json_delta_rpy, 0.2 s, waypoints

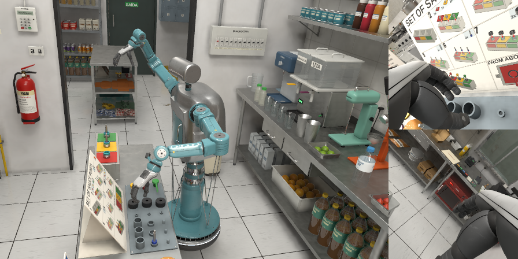R 403 -408 487, 0 0 -100, 100 0 0, 96, tips 15 -12 123, 21 106 124, 4 106 125. L 488 571 134, 1 -1 -100, -85 -52 0, 34, tips 15 -22 125, 24 -72 126, 6 -71 125. Base. Camera 731 1739 1039, -34 -84 -42, -94 34 8

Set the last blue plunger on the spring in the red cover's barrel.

{"right": {"position": {"x": 0.1, "y": 0.0, "z": 0.0}}, "left": {"position": {"x": -9.3, "y": 55.6, "z": -8.0}, "rotation": {"roll": 0.2, "pitch": -0.1, "yaw": 0.8}, "thumb": {"thumb_x": -0.2, "thumb_y": 0.2, "thumb_z": 0.0}, "index": {"index_x": -0.1, "index_y": 0.7, "index_z": 0.0}, "middle": {"middle_x": -0.1, "middle_y": -0.3, "middle_z": 0.0}}, "base": {"forward": -0.1, "left": 0.1, "turn_left": 0.0}}
